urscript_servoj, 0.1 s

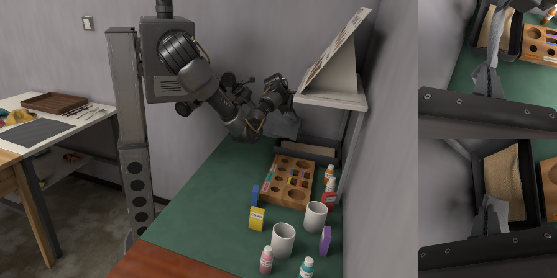R joints 36 -2 -33 92 -32 -94 101, 627 -36 183, 59 -2 -81, -47 -82 -32, 4. L joints 10 8 -41 129 29 -88 -20, 477 74 186, 64 -30 -71, -53 -84 -12, 4. Torso joints 797. Base. Camera -23 -1112 668, 19 87 -45, 98 -21 1
servoj([0.6282, -0.0295, -0.5839, 1.6017, -0.5623, -1.6403, 1.7557]) # right
rq_move(245) # right
servoj([0.1733, 0.1479, -0.7141, 2.2585, 0.5076, -1.5392, -0.3458]) # left
rq_move(246) # left
set_torso([0.797])
set_base([0.000, 0.000, 0.0000])

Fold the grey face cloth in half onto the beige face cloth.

servoj([0.6289, -0.0253, -0.5881, 1.6029, -0.5612, -1.6372, 1.7593]) # right
rq_move(255) # right
servoj([0.1748, 0.1522, -0.7172, 2.2608, 0.5048, -1.5398, -0.3387]) # left
rq_move(255) # left
set_base([0.000, 0.000, 0.0004])
